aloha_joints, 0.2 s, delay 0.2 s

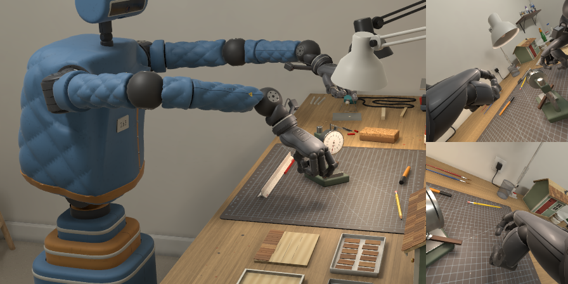R joints 112 28 -113 65 70 -55 79, 776 -245 63, 10 13 -99, 89 -46 3, 10, tips 17 28 108, 26 65 109, 6 44 75, -13 40 66. L joints 103 18 -84 53 101 -31 -11, 803 42 178, 32 -36 -88, -70 54 -47, 0, tips 35 -77 95, 29 -110 121, 6 -40 65, -13 -38 59. Torso joints 223. Camera 1065 -1885 668, -31 91 -29, 95 31 -5
[1.795, 0.316, -1.461, 0.916, 1.761, -0.545, -0.188, 0.00, 0.035, -0.077, 0.095, 0.029, -0.110, 0.121, 0.006, -0.040, 0.065, -0.013, -0.038, 0.059, 1.957, 0.486, -1.965, 1.137, 1.222, -0.967, 1.384, 0.10, 0.017, 0.028, 0.108, 0.026, 0.065, 0.109, 0.006, 0.044, 0.075, -0.013, 0.040, 0.066, 0.223]

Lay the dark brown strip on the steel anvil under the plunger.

[1.809, 0.355, -1.454, 0.917, 1.820, -0.573, -0.250, 0.00, 0.035, -0.077, 0.095, 0.029, -0.110, 0.120, 0.006, -0.040, 0.065, -0.013, -0.038, 0.059, 1.987, 0.565, -1.948, 1.167, 1.247, -0.976, 1.309, 0.10, 0.017, 0.028, 0.108, 0.025, 0.065, 0.109, 0.006, 0.044, 0.074, -0.013, 0.040, 0.066, 0.222]
